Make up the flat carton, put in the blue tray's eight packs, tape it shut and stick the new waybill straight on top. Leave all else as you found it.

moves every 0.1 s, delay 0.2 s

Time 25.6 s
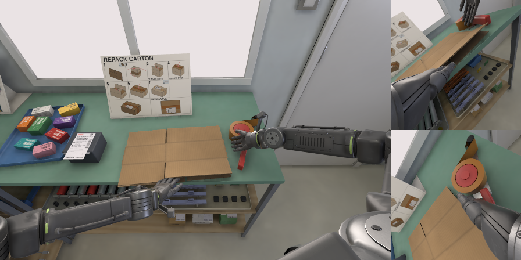C546 R526639372404522518528580553025t546587562i522621581m504629586r485621582l467601574e599570301 L473666321517598493479496402025t547413562i523380582m504371586r485379582l466397571e401591268 E479546

R494510494500503500500e494498508
R491516491500504500500r500500501e494504506 Ll499510509
R489519490e495515500 Lr499506506
R489518491500503500500e496522495
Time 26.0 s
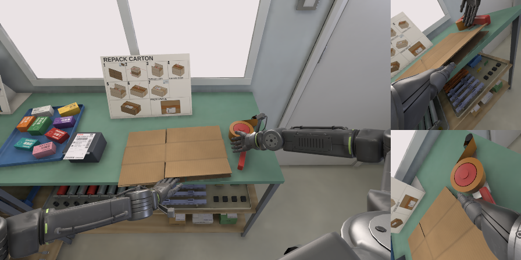C546 R525640371404523519529580553025t546587562i522621581m504629586r485621581l467601574e598570302 L473666321517598493479496402025t547413562i523380582m504371586r485380583l466397572e401591268 E479546

R490514494
R490509497 Lr499506506
R489505498r499501499
R487503498 Lr499505506
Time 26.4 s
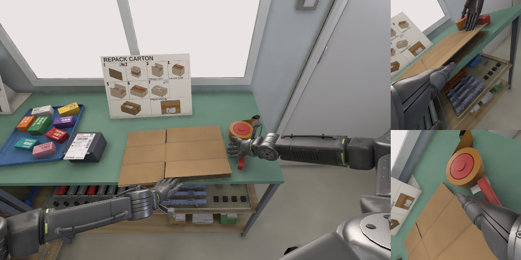C546 R522645369405522522531579552025t546587562i522621581m504629586r488621583l467601574e597575301 L473666321516598493479496402025t547413562i523380582m504371586r485380583l466397572e401591268 E479546

R487502498 Lm501508507
R488501498 Lr499504505
R490500498r494500499l499501498 Lr499504504
R491499498r493500500l499501498 Lm501508508r499504504
